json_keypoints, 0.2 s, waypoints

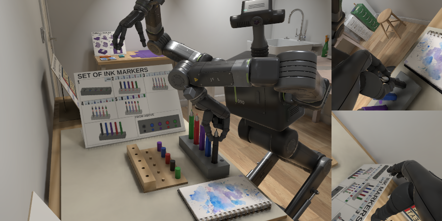R 449 -340 372, 0 0 -100, 100 0 0, 96, tips 15 -12 123, 21 106 124, 4 106 125, -13 107 122, -28 104 102. L 427 129 138, 0 0 -100, 78 -63 0, 4, tips 16 -33 124, 16 -60 125, 7 -45 63, -10 -42 56, -22 -42 51. Base. Camera 1026 709 536, -54 -77 -35, -81 58 -2
{"right": {"points": [448.5, -340.1, 492.4, 390.7, -339.9, 372.3, 506.7, -339.9, 372.5], "thumb": [15.0, -12.0, 123.1], "index": [21.1, 105.6, 124.2], "middle": [4.0, 106.3, 125.3], "ring": [-12.5, 106.7, 121.6], "little": [-28.1, 104.4, 102.2]}, "left": {"points": [427.6, 128.7, 258.2, 436.5, 121.3, 138.2, 418.0, 136.3, 138.2], "thumb": [15.6, -33.4, 123.7], "index": [15.9, -59.7, 125.0], "middle": [6.7, -44.9, 63.1], "ring": [-10.4, -42.4, 56.0], "little": [-21.9, -41.9, 50.8]}, "base": [0.0, 0.0, 0.000]}

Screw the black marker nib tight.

{"right": {"points": [449.1, -339.2, 492.3, 391.3, -339.2, 372.2, 507.3, -339.2, 372.4]}, "left": {"points": [427.6, 127.9, 258.2, 434.8, 121.7, 138.2, 420.5, 135.7, 138.2], "thumb": [15.5, -32.4, 123.7], "index": [15.9, -60.6, 125.0], "middle": [6.7, -44.9, 63.0], "ring": [-10.4, -41.4, 56.0], "little": [-21.4, -41.6, 51.2]}, "base": [-0.1, 0.0, 0.000]}
